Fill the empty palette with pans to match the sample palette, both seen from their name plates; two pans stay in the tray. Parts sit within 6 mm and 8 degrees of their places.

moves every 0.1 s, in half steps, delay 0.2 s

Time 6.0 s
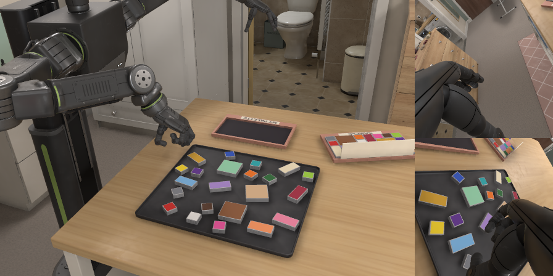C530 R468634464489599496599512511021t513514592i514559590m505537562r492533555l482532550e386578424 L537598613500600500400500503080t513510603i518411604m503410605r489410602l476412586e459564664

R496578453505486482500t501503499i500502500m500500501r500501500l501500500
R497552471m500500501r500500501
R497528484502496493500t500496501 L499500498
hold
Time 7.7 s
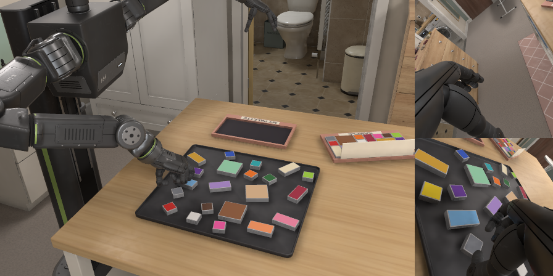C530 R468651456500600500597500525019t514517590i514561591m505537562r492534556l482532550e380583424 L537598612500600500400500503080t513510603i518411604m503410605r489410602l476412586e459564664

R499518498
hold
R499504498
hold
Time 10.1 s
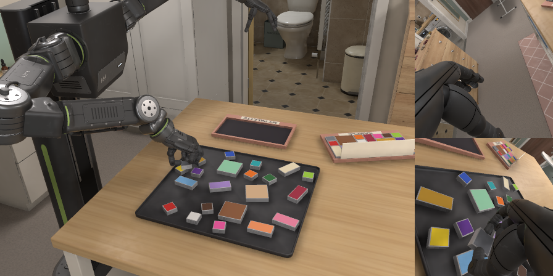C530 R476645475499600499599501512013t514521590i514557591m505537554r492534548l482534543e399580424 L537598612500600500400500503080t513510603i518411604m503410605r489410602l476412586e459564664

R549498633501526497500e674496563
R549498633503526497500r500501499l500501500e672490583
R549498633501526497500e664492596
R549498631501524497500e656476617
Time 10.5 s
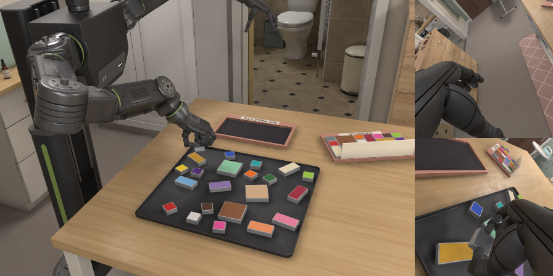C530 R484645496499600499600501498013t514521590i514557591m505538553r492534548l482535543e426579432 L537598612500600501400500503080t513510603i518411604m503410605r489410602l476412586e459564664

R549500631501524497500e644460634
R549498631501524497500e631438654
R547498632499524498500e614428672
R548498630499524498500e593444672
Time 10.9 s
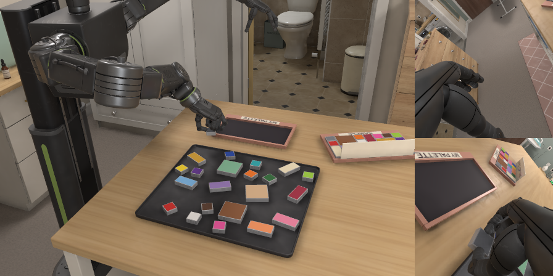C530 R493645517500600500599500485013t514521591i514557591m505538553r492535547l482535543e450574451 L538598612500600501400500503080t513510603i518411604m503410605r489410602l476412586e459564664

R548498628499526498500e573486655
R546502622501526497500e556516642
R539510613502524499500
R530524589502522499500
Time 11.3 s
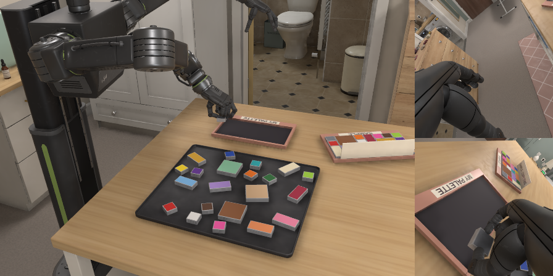C530 R501645537500600499596500471013t514521591i514557591m505538553r492535547l482535543e463569476 L538598612500600501400500503080t513510603i518411604m503410605r489410602l476412586e459564664

R519534561502518499500
R509528535
hold
R499506504
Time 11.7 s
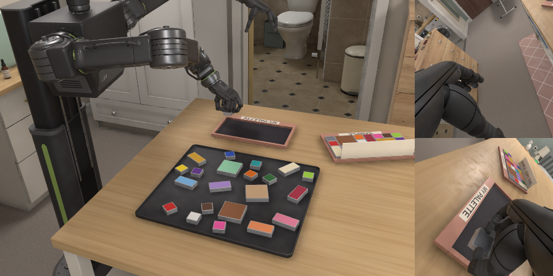C530 R505649549500600500592500461013t515521591i514557591m505538553r492535547l482535543e467574490 L538598612500600500400500503080t513510603i518411604m503410605r489410602l476412586e459564664

hold
hold
hold
hold
hold
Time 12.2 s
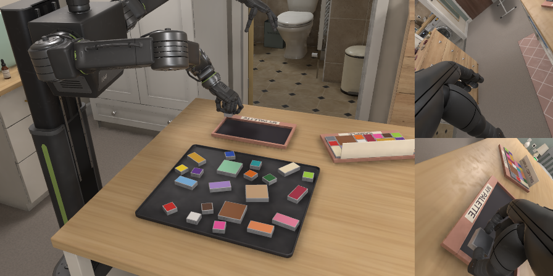C530 R505650550500600500592500460013t515521591i514557591m505538553r492535547l482535543e467575491 L538598612500600500400500503080t513510603i518411604m503410605r489410602l476412586e459564664

R497498497
hold
R497498497
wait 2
R499510496500498500500
R498520494500496500500
R498530494
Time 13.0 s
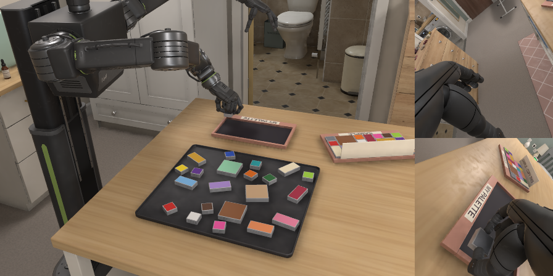C530 R505650550500600500592500461014t515521591i514557592m505538553r492535547l482535543e467575491 L538598612500600500400500503080t513510603i518411604m503410605r489410602l476412586e459564664

R499532496
R496524501
R495514504e501522504
R495506504e501520504
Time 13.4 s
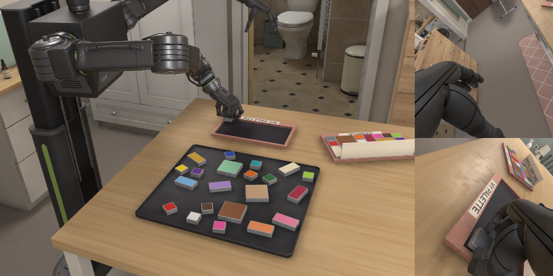C530 R505655550500600500593500462014t515521591i514557592m505538553r492535547l482535543e467578491 L538598612500600500400500503080t513510603i518411604m503410605r489410602l476412586e459564664

R496504501t499505498i501495498r499501500
Rt500502499i501498499r500501500
Rt500499500i500501500r500499500
Rt500498500r500499500
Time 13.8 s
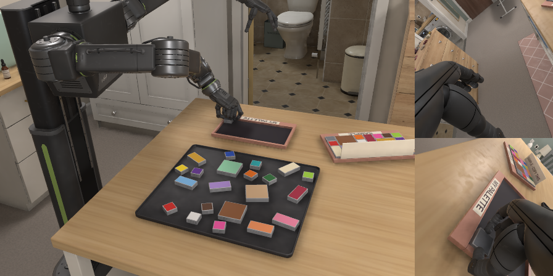C530 R505656550500600500593500462014t514521590i514557592m505538553r492536547l482535543e467580491 L538598612500600500400500503080t513510603i518411604m503410605r489410602l476412586e459564664

Rt500497501i500501500
Rt500497501i500502500
Rt500497501
hold
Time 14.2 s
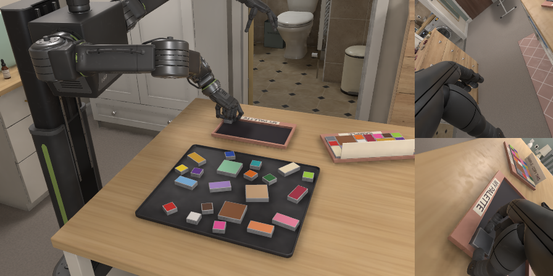C530 R505656550500600500593500462016t514520590i514559592m505538553r492535547l482535543e467580491 L538598612500600500400500503080t513510603i518411604m503410605r489410602l476412586e459564664

Rt500497501
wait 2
R497490499t500498501
R497480497t500498501
R496460489499502498500e498464494
R496448472i499501500m500499504r500500502l500500502e495436489
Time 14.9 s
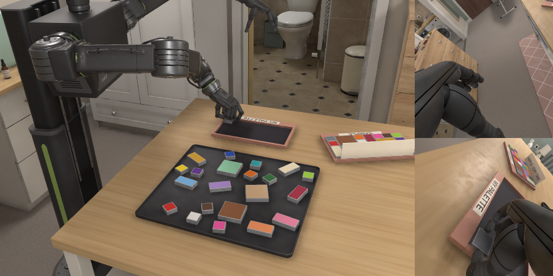C530 R505655550500600500593500462020t514516591i514560592m505538553r492535547l482535543e467580491 L538598612500600500400500503080t513510603i518411604m503410605r489410602l476412586e459564664

R491444442500506500500t499501499m500498506r500499505l500498504e487408477
R487450412500510500500m500499506r500499504l501497504e477392465
R483464384500514500500m500500505l501499504e470408442
R478478367499516503500r500500502l500500502e465438419
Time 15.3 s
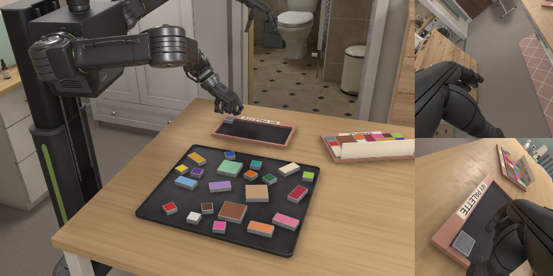C530 R504647543501600500592499460019t514517591i514561592m505536559r492534551l482533546e465568487 L538598612500600500400500503080t513510603i518411604m503410605r489410602l476412586e459564664

R474490355499518503500m500500502l500500502e460464404
R471496352499518503500r500500502e456480397
R467500353500518500500m500500501r500500502l500500501e447480397
R463500354500518500500l500500501e442486399
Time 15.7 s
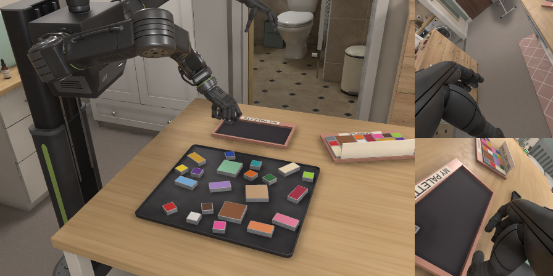C530 R501644522500600500588500452019t513517590i514561592m505536562r492534553l482533549e459559473 L538598612500600500400500503080t513510603i518411604m503410605r489410602l476412586e459564664

R458500356498520501500
R454500357499520503500r500500501
R449500361499522503500
R445500362500522500500e409510401
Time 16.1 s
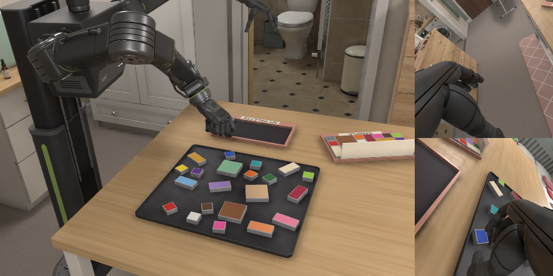C530 R495644499500600500582500443019t513517590i514561592m505536562r492534555l482533550e449557456 L538598612500600500400500503080t513510603i518411604m503410605r489410602l476412586e459564664

R439500364500524500500
R435500365500524500500
R432502366498526501500
R428502369498526501500
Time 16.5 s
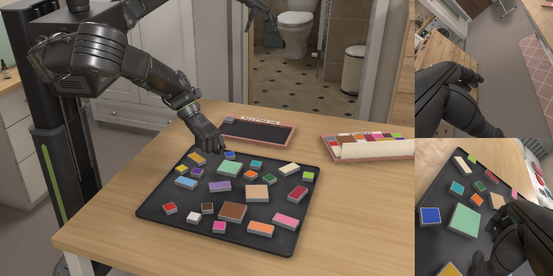C530 R487644478500600500575500434019t513517590i514561592m505537562r492534555l482533550e434559440 L538598612500600500400500503080t513510603i518411604m503410605r489410602l476412586e459564664

R425502372498528501500e359556424
R422502376500528500500e345580433
R423502379501530502500e343592446
R426506389499530503500e357588465
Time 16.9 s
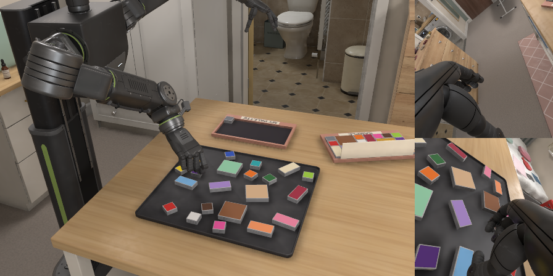C530 R476644458501600500565500424019t513517590i514561592m505537562r492534555l482533550e412566428 L538598612500600500400500503080t513510603i518411604m503410605r489410602l476412586e459564664

R438516408498530501500e397568484
R454524433498526501500e435546493
R472522458498518501500
hold
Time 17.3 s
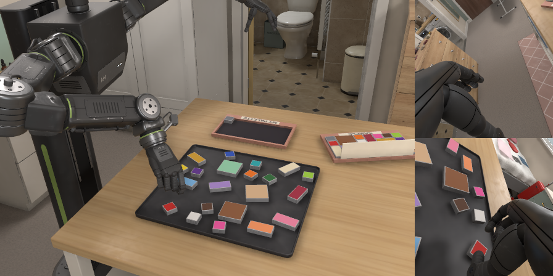C530 R466646443500600500552500415019t513517590i514561592m505537562r492534555l482533550e393578424 L537598612500600500400500503080t513510603i518411604m503410605r489410602l476412586e459564664

hold
hold
R499502498
hold
R499504498
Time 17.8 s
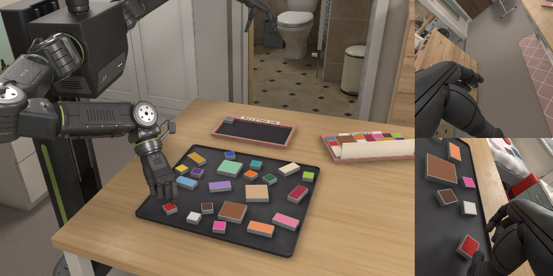C530 R464648440500600500548500412019t513517590i514561592m505537562r492534555l482533550e391579424 L537598612500600500400500503080t513510603i518411604m503410605r489410602l476412586e459564664

R499522498500498500500
R499542496500496500500
R497548497e511514501 Le500498500
R497544497
R497530499
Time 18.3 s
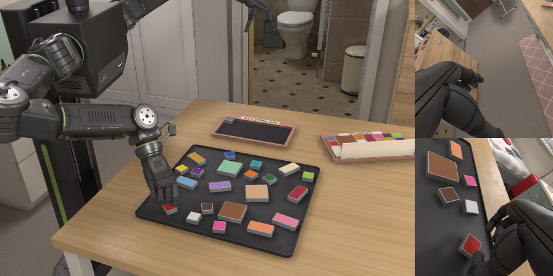C530 R464651440500600500549500413019t513517590i514561592m505537562r492534555l482533550e393580424 L537598612500600500400500503080t513510603i518411604m503410605r489410602l476412586e459564664

R499518498
hold
hold
hold
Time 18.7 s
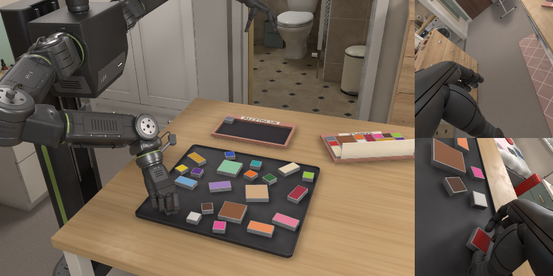C530 R464656440500600500550500413019t513517590i514561592m505537562r492534555l482533550e394581424 L537598612500600500400500503080t513510603i518411604m503410605r489410602l476412586e459564664

Rt501503500i501497500
Rt501505500i501495500
Ri501495500
Ri500495500
Rt500499500i500498499
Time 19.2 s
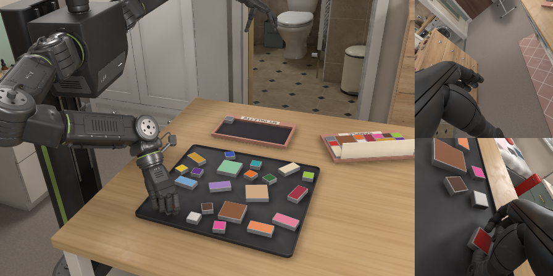C530 R464656440500600500550500413015t514520590i514558592m505537562r492534555l482533550e394581424 L537598612500600500400500503080t513510603i518411604m503410605r489410602l476412586e459564664

Rt500502499i501496498m500500498r500500498l501500499
Rt500506498i501494497m500500497l501500498
Rr500500497
Rt501507498i501493498m500500497l501500498
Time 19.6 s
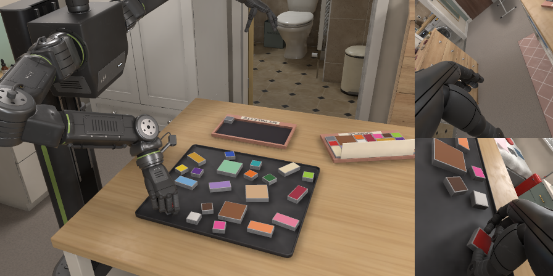C530 R464656440500600500550500413014t514520590i515556591m505537561r492534555l482533549e394581424 L537598612500600500400500503080t513510603i518411604m503410605r489410602l476412586e459564664

R497490499r500500498l500500498
R500476500500498500500m500500497r500500498l500500498
R507458508500496500500r500500498l500500498
R515446522500490500500
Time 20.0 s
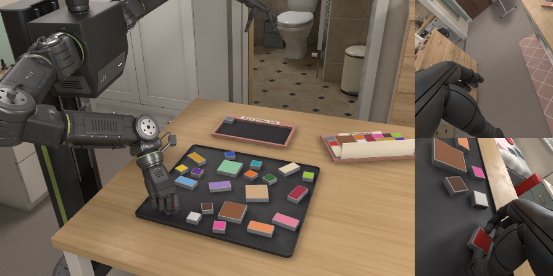C530 R464656440500600500550500413013t514521591i515556592m505537558r492534552l483533547e393581424 L537598612500600500400500503080t513510603i518411604m503410605r489410602l476412586e459564664

R534444548500482500500m500500498r500500498l500501498
R551452576500476500500
R569466600500472500500e610466516
R576482617500470500500m500501498r500501499l500501499 L499500498
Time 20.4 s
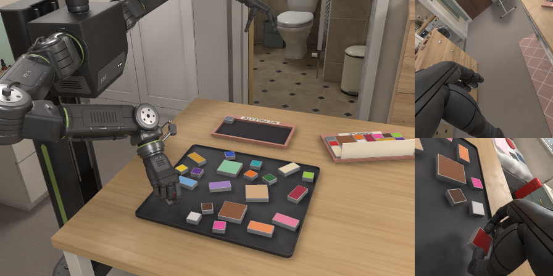C530 R467648445500600500555500416013t515521591i515557592m505537555r492533550l482533545e396579424 L537598612500600501400500503080t513510603i518411604m503410605r489410602l476412586e459564664

R579492626502470499500
R576498631502470499500e650458558
R571500635502472499500r499501499l500501499e651444575
R565500637502474499500e648434593
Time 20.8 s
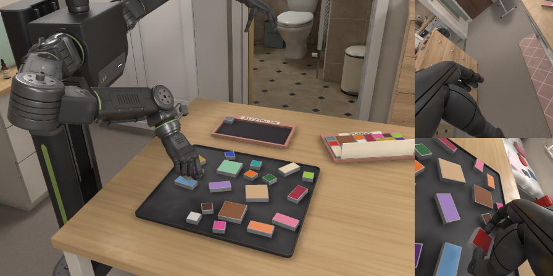C530 R479645463500600499567500426013t515521591i515557592m505538553r492534548l482535544e418574429 L537598612500600501400500503080t513510603i518411604m503410605r489410602l476412586e459564664

R561498638502476499500e637444604
R556498640502476499500e623450613
R548500642500476500500t500507497r500501499e609458617
R543498646501478497500e598460627
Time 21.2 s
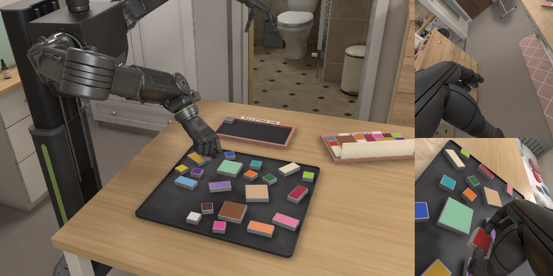C530 R490645485500600500577500436013t515521591i515557592m505538553r491535547l482535543e440564444 L538598612500600501400500503080t513510603i518411604m503410605r489410602l476412586e459564664

R537498648501478497500e587468632
R531498649502480499500e576484629
R526500651502480499500e564496627
R521500650502482499500e555512617
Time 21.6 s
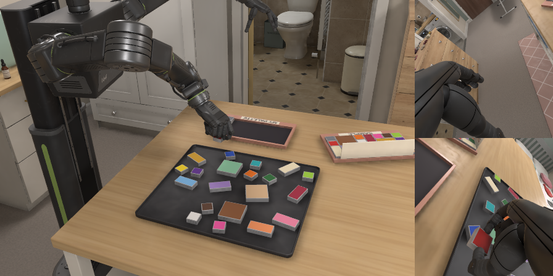C530 R497645508500600499584500446013t514521591i515557592m505538553r491536547l482536543e455559464 L538598612500600501400500503080t513510603i518411604m503410605r489410602l476412586e459564664

R517506643502482499500e546518614
R513512632502484499500e538530603
R508526602502486499500e528532585
R505534572501488497500e521536561
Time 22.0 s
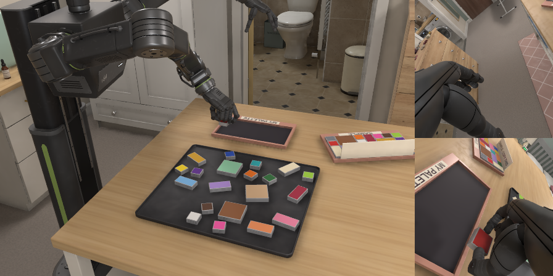C530 R501645531500600499589500455013t514521591i515557592m505538553r491536547l482536543e463561482 L538598612500600501400500503080t513510603i518411604m503410605r489410602l476412586e459564664

R504530539e512526540
Re507516523
R497508505
hold
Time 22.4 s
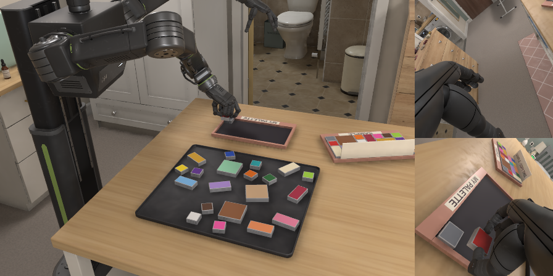C530 R503650543500600500592500460013t514521591i515557592m505538553r491536547l482536543e465565490 L538598612500600501400500503080t513510603i518411604m503410605r489410602l476412586e459564664

R497500499
hold
R499500498
R499508496
R496518495
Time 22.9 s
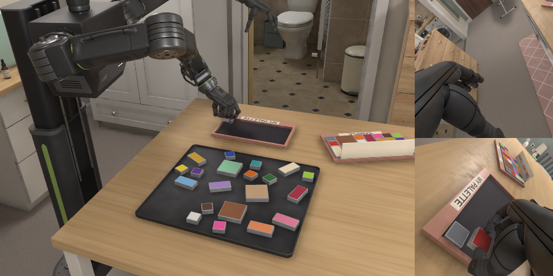C530 R503651543500600500592500460013t514521591i515557592m505538553r491536547l482536543e466566490 L538598612500600500400500503080t513510603i518411604m503410605r489410602l476412586e459564664

R496526495
R497530497
R497524503e505526509
R496516508e504526507
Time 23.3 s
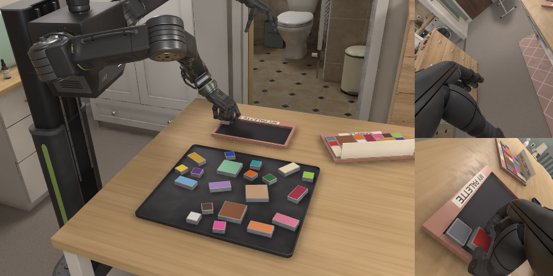C530 R503654543500600500592500460013t514521591i515557592m505538553r491536547l482536543e466568490 L537598612500600500400500503080t513510603i518411604m503410605r489410602l476412586e459564664

Re503520503
R497504505t500505498i501494497
Rt500501500i500497499
R498502501t501499501i500499500
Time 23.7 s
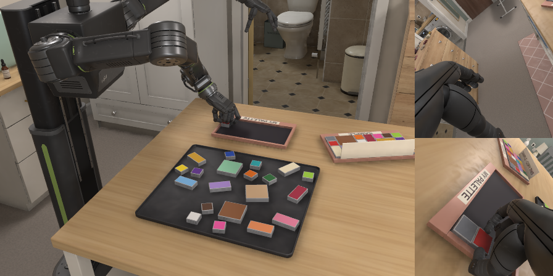C530 R503656544500600500592500460013t514522590i515557592m505538553r491536547l482536543e466571490 L537598612500600500400500503080t513510603i518411604m503410605r489410602l476412586e459564664

Rt501498501i500501500
Rt501497501i500501500
Rt501496501i500502500
Rt501496501
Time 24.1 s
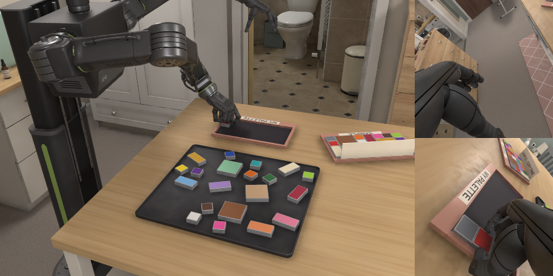C530 R503656544500600500592500460015t513521590i514559592m505538553r491536547l482536543e467571490 L537598612500600500400500503080t513510603i518411604m503410605r489410602l476412586e459564664

Rt501495501i500502500
hold
Rt500496501
Rt500497502
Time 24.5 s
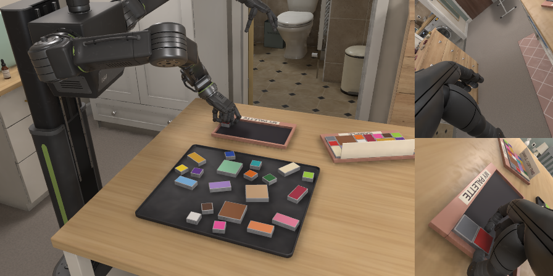C530 R503656544500600500592500460019t514518590i514561592m505538553r491536547l482536543e467571490 L537598612500600500400500503080t513510603i518411604m503410605r489410602l476412586e459564664

Rt500497502i500499500
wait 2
R497492499
R499482496500502500500
R503464489500504500500
R509450476500508500500t500501500i500502499m500499503r500499502l500499501
R523444453500514500500t500502499m500500505r500498505l500498504
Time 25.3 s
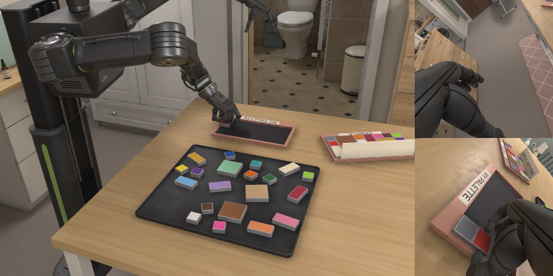C530 R503655544500600500592500460021t514515591i514560592m505538553r491536547l482536543e466570490 L538598612500600500400500503080t513510603i518411604m503410605r489410602l476412586e459564664

R537448430500520500500m500500505r500498504l500499503
R551464407500524500500m500500505r500499506l501499504
R561478391500526500500m500499504l500500503
R565490384500528500500m500499503r500501503
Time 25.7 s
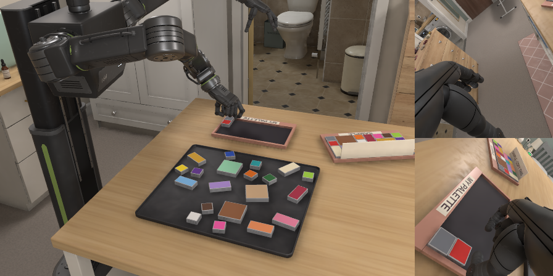C530 R507647536500600500588500453020t514517591i514562591m505537558r491534551l481534546e464565483 L537598612500600500400500503080t513510603i518411604m503410605r489410602l476412586e459564664

R565496379500528500500m500500502r500500501
R565498379500528500500r500500501l501500501
R565500379500528500500
R565500379499528498500
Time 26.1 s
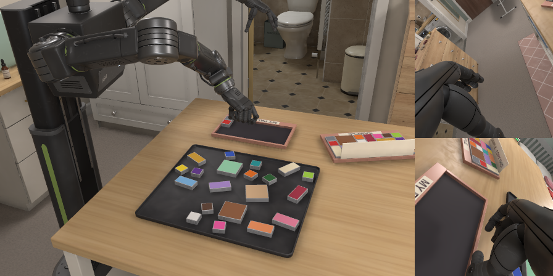C530 R517645519500600500580500441020t514517590i514562591m505536562r492534555l481534549e462566474 L537598612500600500400500503080t513510603i518411604m503410605r489410602l476412586e459564664

R567498379497528499500l500499501
R567498379497528499500
R566498381499528498500
R563500384499528498500
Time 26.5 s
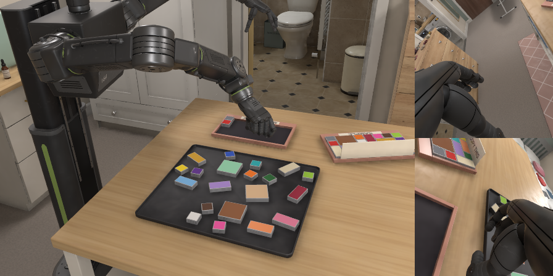C530 R528645500499600500570501429020t514517590i514562591m505537562r492534556l482533550e460569470 L537598612500600500400500503080t513510603i518411604m503410605r489410602l476412586e459564664

R557504394499528498500
R545514415499526498500
R533522437499520498500
R518520463499514498500
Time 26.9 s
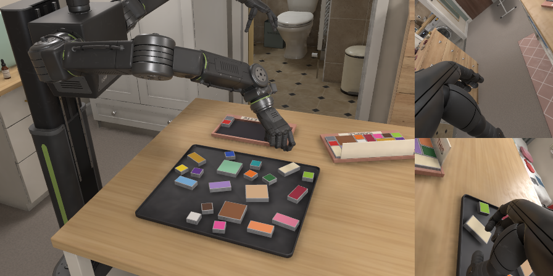C530 R538645483499600500559501419020t514517590i514562591m505537562r492534556l482533550e461574470 L537598612500600501400500503080t513510603i518411604m503410605r489410602l476412586e459564664

R507514483
hold
hold
hold
